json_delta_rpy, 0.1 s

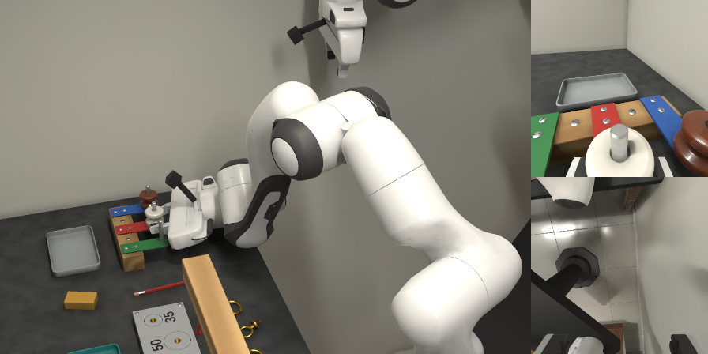R 551 -91 358, 1 2 -100, 71 -70 -1, 80. L 786 251 50, 78 58 -24, 60 -80 0, 39. Camera -301 1414 1153, 48 -70 -53, -82 -57 0

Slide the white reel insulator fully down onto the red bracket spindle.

{"left": {"grip": 0.66}}
